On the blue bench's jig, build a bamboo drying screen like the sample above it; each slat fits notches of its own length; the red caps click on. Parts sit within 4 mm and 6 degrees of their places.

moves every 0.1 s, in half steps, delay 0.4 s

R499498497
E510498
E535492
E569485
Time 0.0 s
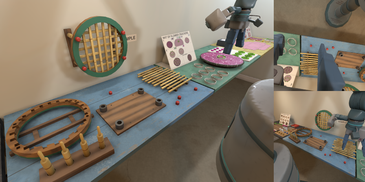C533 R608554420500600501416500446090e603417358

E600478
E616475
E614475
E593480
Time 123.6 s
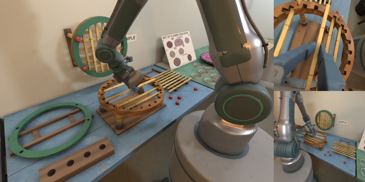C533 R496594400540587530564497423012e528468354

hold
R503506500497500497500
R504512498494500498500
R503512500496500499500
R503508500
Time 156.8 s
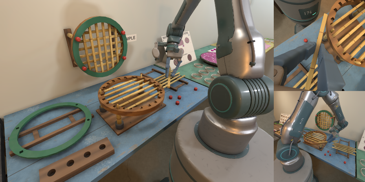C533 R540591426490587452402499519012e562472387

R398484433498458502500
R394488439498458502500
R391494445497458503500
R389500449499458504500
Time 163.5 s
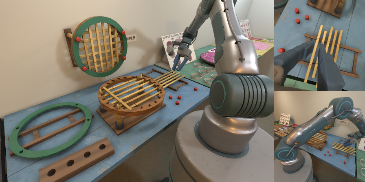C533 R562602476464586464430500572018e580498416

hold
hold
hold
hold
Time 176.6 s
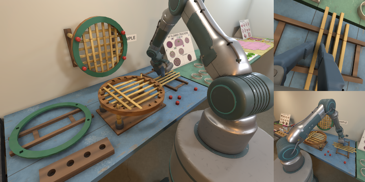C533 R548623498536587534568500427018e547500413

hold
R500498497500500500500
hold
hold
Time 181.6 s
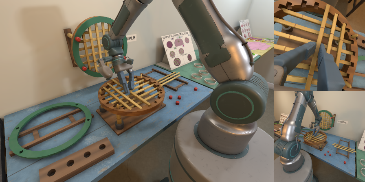C533 R487598398529587460423496436012e523480377

hold
hold
R503498500499500502510
R503498500499500502503
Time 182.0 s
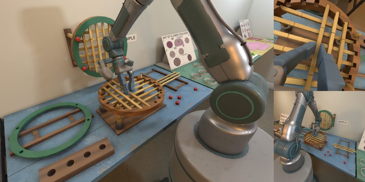C533 R487600398529587460423496436012e523481378

R503496500
R501492498
R500482497
R500470497
R509456508500498500500
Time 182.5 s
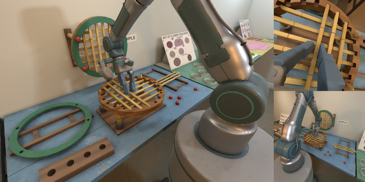C533 R487600398529587459423496436015e523481378

R523446525500494500500
R542450552500482500500
R564466579501466499500
R576480597501452499503
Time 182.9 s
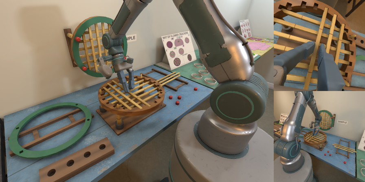C533 R487595398529587459423496436015e524479377

R582492604501444499500
R583502608502440499500
R584508609502438499500
R582512608503438497500
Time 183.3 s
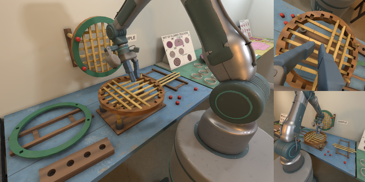C533 R497587412536587466436496423015e529477377

R582514609503436497500
R580520609504436499500
R578522609504438500500
R578526607502438500500
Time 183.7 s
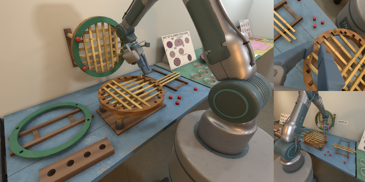C533 R514587435547587484475496403018e533478383

R575530606502436500500
R574534603504438501500
R570538599504442501500
R563542590504452500500
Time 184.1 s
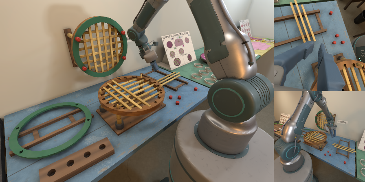C533 R531592459549587508520498402018e539478388

R554548574503468499500
R536544548503482500500
R516538522
R503524503
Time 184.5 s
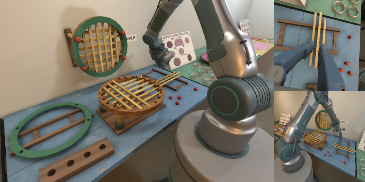C533 R546600481540587528559499419018e547481395

R499510499
hold
hold
hold
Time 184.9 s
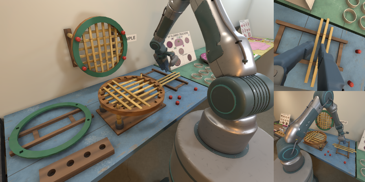C533 R553609490537587533568499426018e551486403

hold
hold
R498496496
R497496494
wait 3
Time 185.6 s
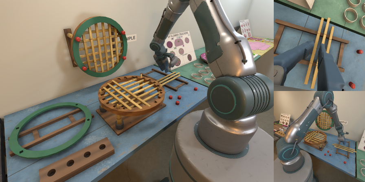C533 R553610490537586534568500426018e550487404

R504510504
R509524508
R509540508
R504548504
R503540500500498500500
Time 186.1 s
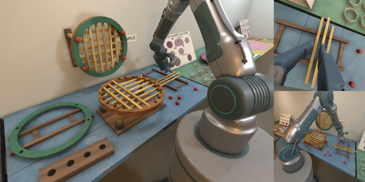C533 R552610490537586534568500426018e550487403

R501526499
R496512502
R493510504
R494512503
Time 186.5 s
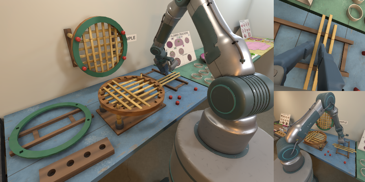C533 R554618492537587534568500426018e550492408

R497516500
hold
R500502497
hold
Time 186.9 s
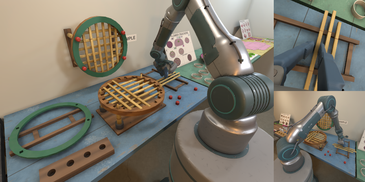C533 R553623493537587534568500427018e549495411

R500498497500500500482
R500496497
hold
hold
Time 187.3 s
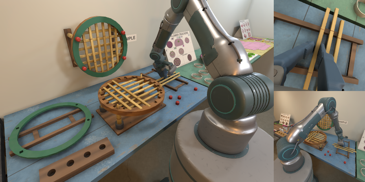C533 R553625493537587534568500427018e549497412

hold
hold
hold
hold
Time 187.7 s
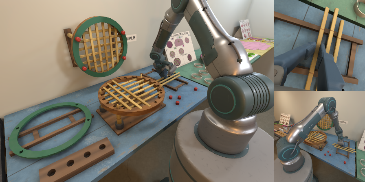C533 R553625493537587534568500427012e549497412

R500484497
R498468496
R492448485500504500500
R485434472500512500500
R469424450500528500500
R456424428500544500500
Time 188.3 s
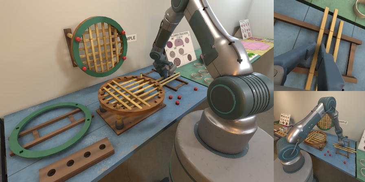C533 R553623493537587534568500427012e549496411

R449432412498554499500
R444440404498560499500
R441444401496562498500
R440448399496562499500
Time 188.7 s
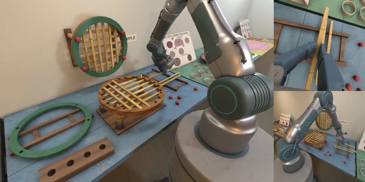C533 R549609486541587529557500418012e548488404

R439454398498564500500
R437460396498564500500
R435464397498564500500
R434468395496564500500
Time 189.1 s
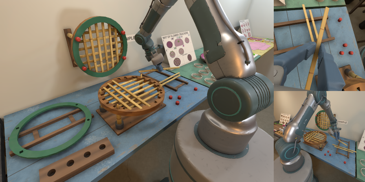C533 R537597465549587508517499401012e541483395

R434472393496564501500
R432478393498562501500
R433490395498560501500
R435502401497554502500
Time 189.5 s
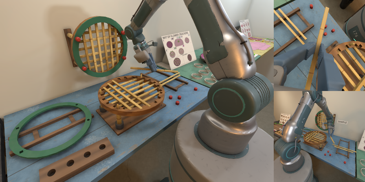C533 R525590446548587488476499403012e537480389

R448520421497538503500
R464536443499522501500
R482540470
R495532490
